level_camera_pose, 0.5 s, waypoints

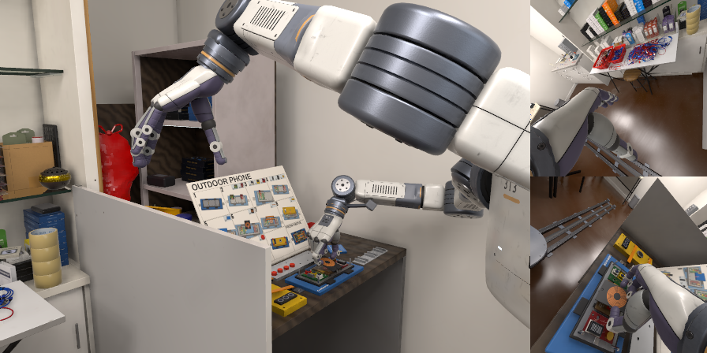R 170 459 1097, 0 100 0, -68 0 -73, 26, tips 17 19 107, 17 74 108, 6 44 66, -9 40 58, -21 40 53. L -128 86 623, 0 100 0, 100 0 1, 96, tips 15 12 123, 21 -106 124, 4 -106 125, -13 -107 122, -28 -104 102. Base. Camera 1311, 0 18 98, 100 1 0
R542615524500600500432500427026t500500500i500500500m500500500r500500500l500500500 L468522406500600500600500501096t500500500i500500500m500500500r500500500l500500500 B500500500

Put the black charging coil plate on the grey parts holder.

R538610540500600500432500427011t500507498i501493498m500501497r499502498l500501498
